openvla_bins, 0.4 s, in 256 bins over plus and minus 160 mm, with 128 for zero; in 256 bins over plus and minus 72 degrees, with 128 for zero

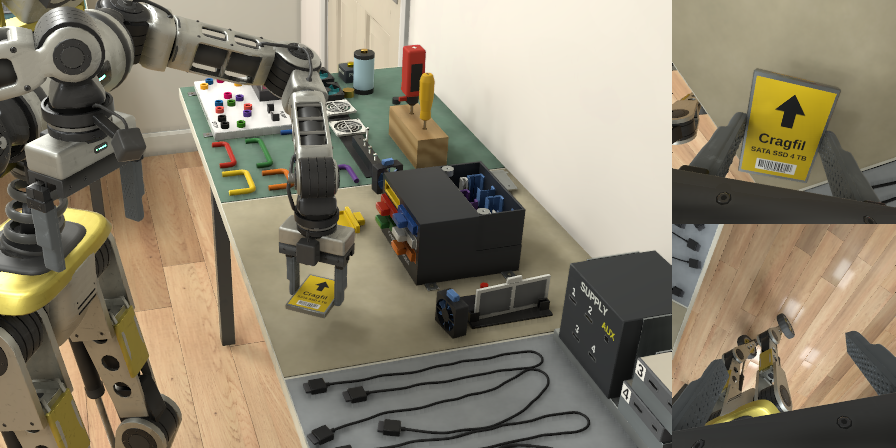R -256 9 1008, -1 86 51, -51 43 -74, 110. L -31 110 1536, -1 86 50, 93 20 -32, 68. Base. Camera 931, 1 -86 -50

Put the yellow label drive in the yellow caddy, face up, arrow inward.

128 128 128 128 128 128 255 130 95 186 129 76 98 128 128 128 128
